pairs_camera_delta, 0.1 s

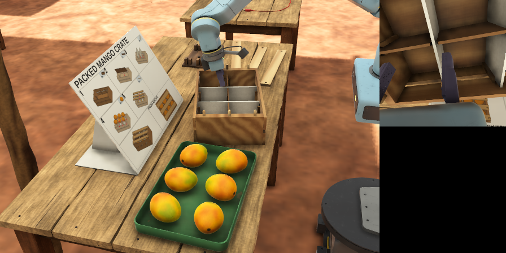R 103 -144 1321, 29 81 51, -3 54 -84, 72. Camera 708, -4 -84 -54

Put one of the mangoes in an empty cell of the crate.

position x=-3 y=-3 z=-33 rotation rx=-3.0 ry=-9.5 rz=-4.4
